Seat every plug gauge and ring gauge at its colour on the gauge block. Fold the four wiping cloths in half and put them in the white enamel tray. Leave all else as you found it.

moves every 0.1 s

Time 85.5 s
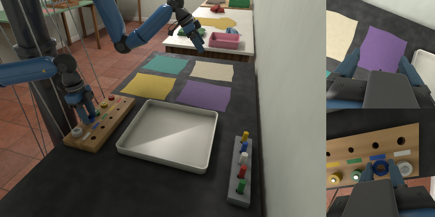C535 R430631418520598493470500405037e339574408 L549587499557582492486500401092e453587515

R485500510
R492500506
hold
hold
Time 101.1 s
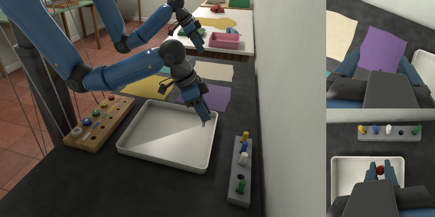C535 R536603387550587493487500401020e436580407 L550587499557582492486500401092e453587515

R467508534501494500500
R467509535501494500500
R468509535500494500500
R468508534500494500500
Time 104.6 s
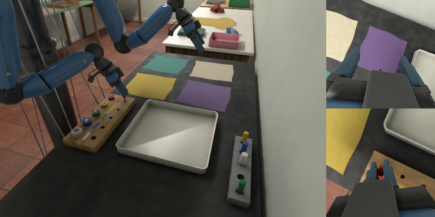C535 R460628463543590513529500404017e376589403 L550587499557582492486500401092e453587515

hold
R500499499
R500499499499500501500
hold
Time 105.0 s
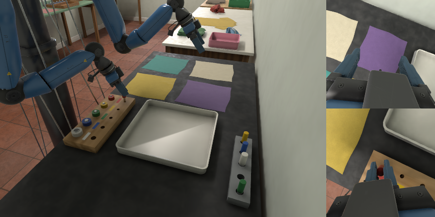C535 R460628463542590512530499404017e376589403 L549587499557582492486500401092e453587515

hold
R500501500
hold
R500501500
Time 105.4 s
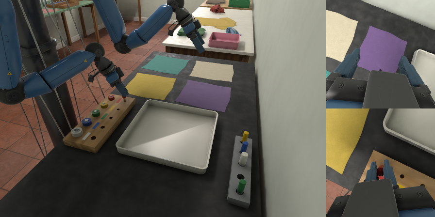C535 R460629463542590512530499404017e376589404 L550587499557582492486500401092e453587515

R500502500
R500502500
R499502500
R499502500
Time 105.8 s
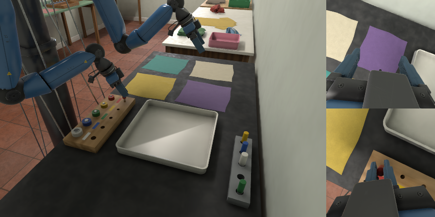C535 R460630463542590512529499404017e376589403 L550587499557582492486500401092e453587515

R500502500
R500501500
hold
hold
R500501500
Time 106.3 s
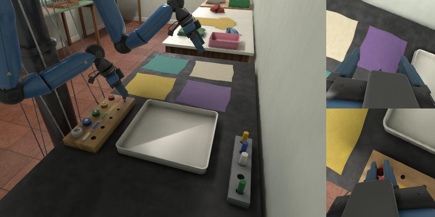C535 R460630463542590512529499404017e376589403 L550587499557582492486500401092e453587515

R500502501
R500503501
R500503500
R499504500
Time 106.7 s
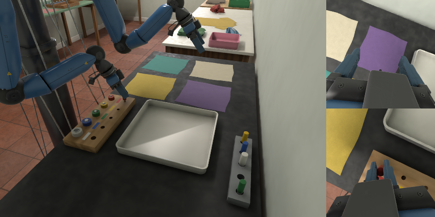C535 R460632463542590512529499404017e376589403 L550587499557582492486500401092e453587515

R499504500
R500504500
R500504500
R500504500
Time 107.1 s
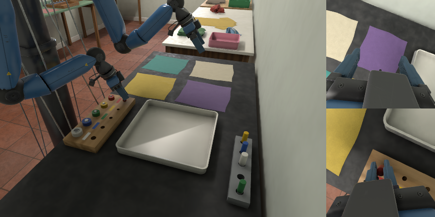C535 R460634463542590512530499404017e376589403 L550587499557582492486500401092e453587515

R500503500
R500502500
R500503500
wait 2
R500503500500500501517
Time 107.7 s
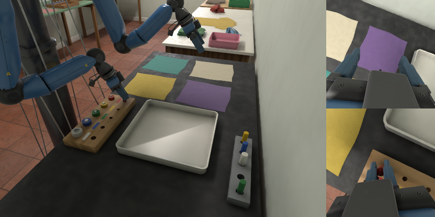C535 R460634463542590512529499404017e376589403 L549587499557582492486500401092e453587515

hold
hold
hold
hold
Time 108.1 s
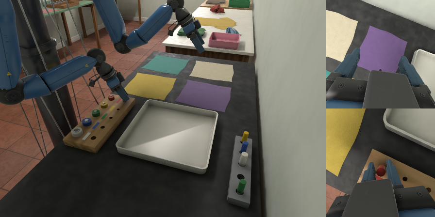C535 R460635463541590512530499404034e376589403 L549587499557582492486500401092e453587515

hold
hold
hold
R499488500
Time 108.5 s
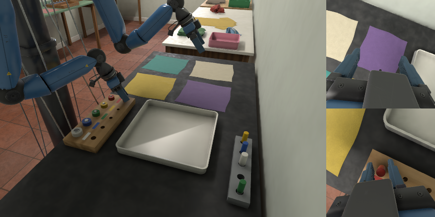C535 R460634463541590512529499404034e376589403 L549587499557582492486500401092e454587515

R499477499
R504470497
R512469493
R524474486
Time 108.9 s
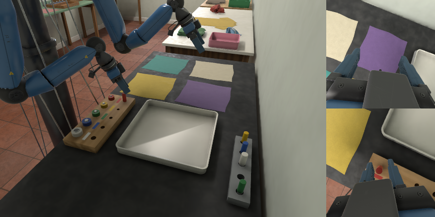C535 R463621461541590512530500405034e377590406 L549587499557582492486500401092e453587515

R534481480
R539484478
R540486477500501499500
R540487477500504499500
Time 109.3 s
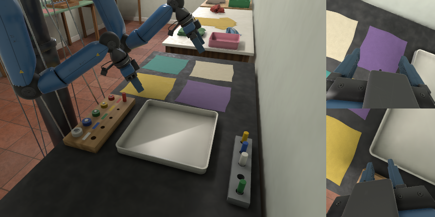C535 R480615451542590512528500404034e386591415 L550587499557582492486500401092e453587515

R540487477500506499500
R540488476499507499500
R540488476499508499500
R540488476500509499500
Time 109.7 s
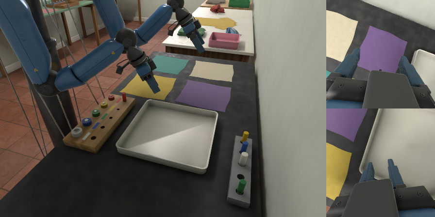C535 R498609440544590507518500402034e400591420 L549587499557582492486500401092e453587515

R540488477500508498500
R539488477499508498500
R539488476499508499500
R540488476500508499500
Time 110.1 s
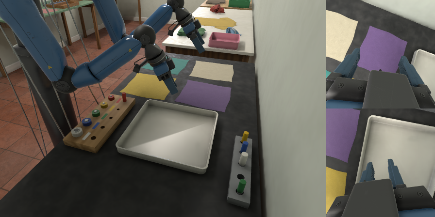C535 R516604430545589502506499400034e416588421 L549587499557582492486500401092e453587515

R540488477500508498500
R540488477500508498500
R540488476500508499500
R539487476500508499500
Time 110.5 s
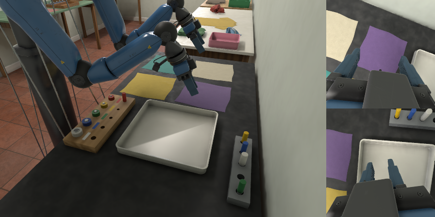C535 R534599419547588496493500400034e432582419 L550587499557582492486500401092e453587515

R539487476500508498500
R539488476500508498500
R539488477500507499500
R540488477500507499500
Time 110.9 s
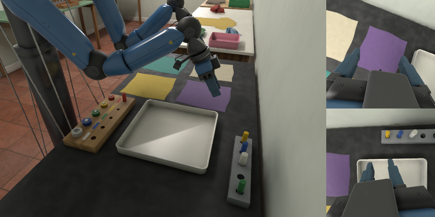C535 R552594409547588491482500402034e448573416 L549587499557582492486500401092e453587515

R539488477499508498500
R536489479499508498500
R532490482500506498500
R524492486500505499500
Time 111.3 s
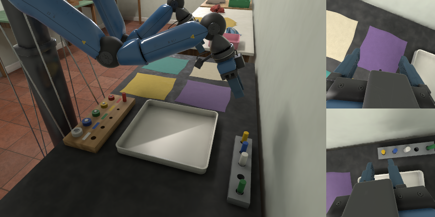C535 R568590400548587486472500404034e461560413 L550587499557582492486500401092e453587515

R517494490500503499500
R508496495500501499500
R502498499
hold
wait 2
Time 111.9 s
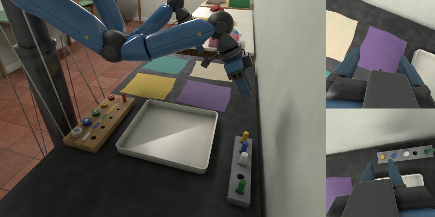C535 R571588398548586485470500405034e465555412 L550587499557582492486500401092e453587515

hold
R500502500 L500501500
R499506500e500506500 L500506500e500506500
R499512500e500513500 L499512500e500513500
R500517500e500518500 L499517500e500518500
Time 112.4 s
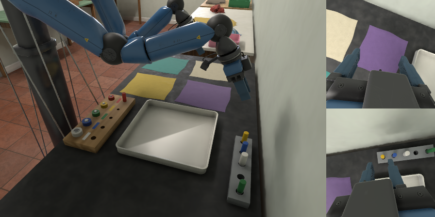C535 R571591398548586485470500405034e465558412 L549590499557582492486500401092e453590515

R501522500e500520500 L500522500e499520500
R500525500e500521500 L501526500e497522501
R499523500e500521500 L500523500e498521500
R499520500e500520500 L499519501e500520500
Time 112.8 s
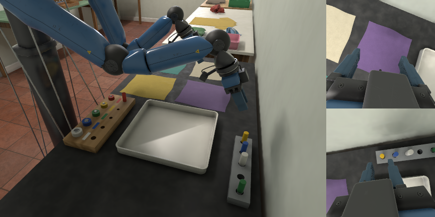C535 R571602398548586485470500405034e464567412 L550600499557582492486500401092e452599515

R500519500e500519500 L499518500e500520500
R500519500e500519500 L500520500e500520500
R500518500e500520500 L500519500e501520500
R500519500e500520500 L500518500e501520500
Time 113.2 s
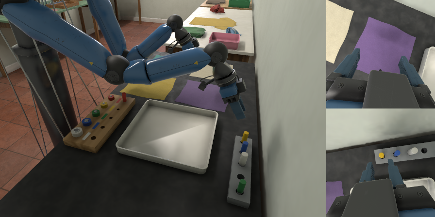C535 R571611398548586485470500405034e464576412 L549609499557582492486500401092e452608515

R500519500e500520500 L500518500e501520500
R499520500e500520500 L500520500e500520500
R499519500e500520500 L500519500e500520500
R500519500e500520500 L499520500e500520500
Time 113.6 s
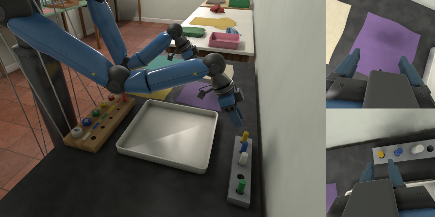C535 R571620398548586485470500405034e464585412 L550618499557582492486500401092e453617515

R500520500e500520500 L499520500e500521500
R500519500e500520500 L500519500e501520500
R500515500e501519500 L500515500e503519499
R500508500e501514500 L500509500e504514499
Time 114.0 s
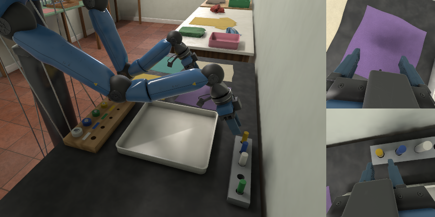C535 R571628398548586485470500405034e465594412 L550626499557582492486500401092e453626515

hold
hold
hold
R499501500
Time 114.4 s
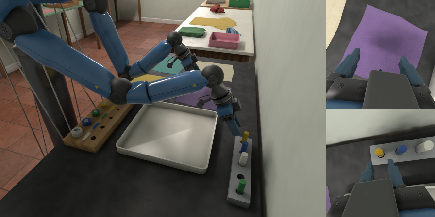C535 R571628398548586485470500405034e465595412 L550627499557582492486500401092e454627515

hold
R501501500
R503502499
R506503498
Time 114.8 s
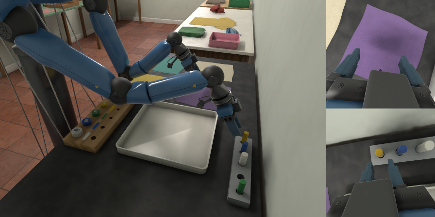C535 R571629398548586485470500405034e465595412 L550627499557582492486500401092e454627515

R509504497500501500500
R510506497
R511507496
R511507496
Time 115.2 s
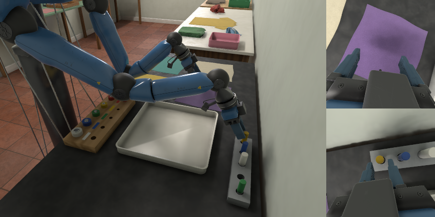C535 R576632396548587484469500405034e469589412 L550627499557582492486500401092e454627515

R511505496
R510505497
R507504497500500500500
R504502498
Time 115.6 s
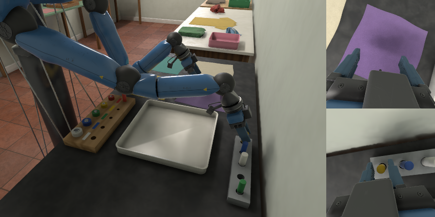C535 R580634395548587484469500405034e473583411 L550627499557582492486500401092e454627515

hold
R500500500
hold
hold
R500500500500500500493
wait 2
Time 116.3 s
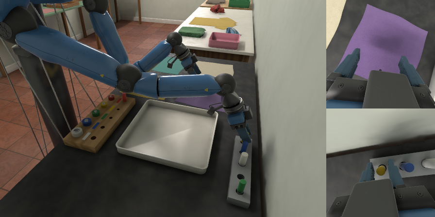C535 R581634395548587484469500405033e473581411 L550627499557582492486500401092e454627515

hold
R499499500500500500493
hold
R500500500500500500493
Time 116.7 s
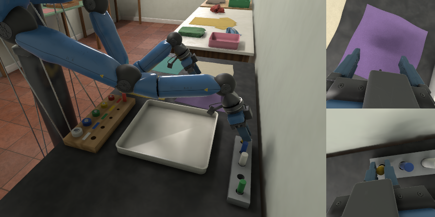C535 R581634395548587484469500405020e473582411 L550627499557582492486500401092e454627515

hold
R500500500500500500493
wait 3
R500499500 L500499500
R500496500e500495500 L500495500e500496500
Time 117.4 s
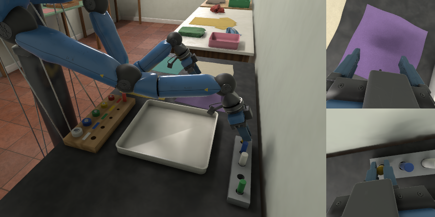C535 R581634394548587484469500405017e473581410 L550627499557582492486500401092e454627515

R500489500e500489500 L500489500e500489500
R499482500e500482500 L499483500e499483500
R499478500e500479500 L499479501e500479500
R499474500e500478500 L499474501e502478500
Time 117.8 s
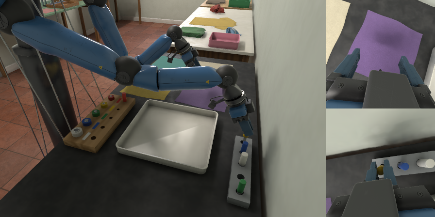C535 R581626394548587484469500405017e473575410 L550618499557582492486500401092e454620515

R500473500e500479500 L500473500e503478499
R500476500e500479500 L500477500e502479500
R500479500e500479500 L500480500e500480500
R500480500e500479500 L499480500e500480500
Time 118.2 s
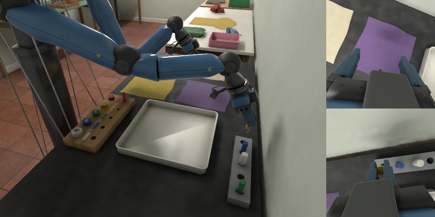C535 R581615394548587484469500405017e473565410 L550608499557582492486500401092e455611515

R499479501e500480500 L499479500e500480500
R499479501e500480500 L499479500e500480500
R499480500e500479500 L500480500e500480500
R500480500e500479500 L500480500e500480500
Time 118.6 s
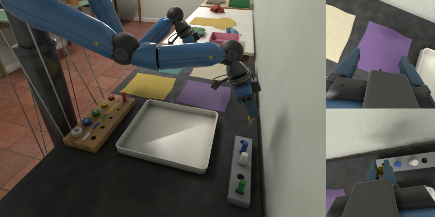C535 R581606395548587484469500405017e473556411 L550599499557582492486500401092e455602515

R500479500e500479500 L500479500e500480500
R500479500e500479500 L500479500e500480500
R499479500e500479500 L500480500e500480500
R499481500e500479500 L499482500e498480500
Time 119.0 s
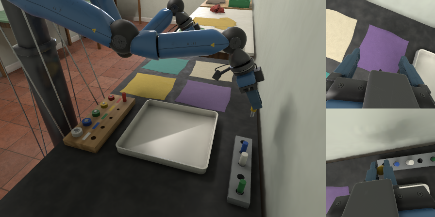C535 R581597395548587484469500405017e473547411 L550590499557582492486500401092e455592515

R500486500e500479500 L499486500e495481501
R500492500e500486500 L499492500e497488501
L500497500
hold
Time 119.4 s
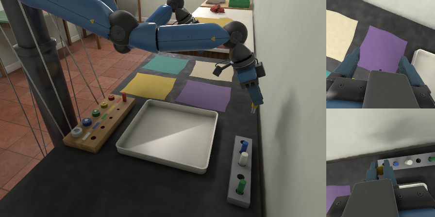C535 R581594395548587484469500405017e473541411 L549587499557582492486500401092e453587515

hold
hold
hold
R489501504500499500500
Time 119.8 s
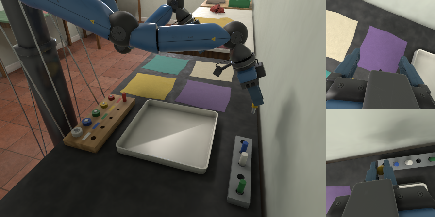C535 R580594395548587485469500405017e473541411 L550587499557582492486500401092e453587515

R478503509500498500500
R468506513500497500500
R461507516500496500500
R457509518500495500500
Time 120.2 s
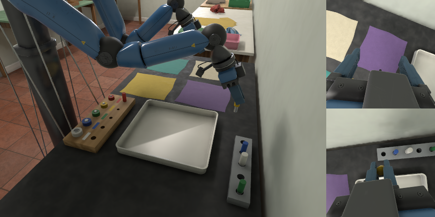C535 R565597401549586487474500403017e461560413 L550587499557582492486500401092e453587515

R457509519500495500500
R458509519500495501500
R458509518500496501500
R457509518500496500500
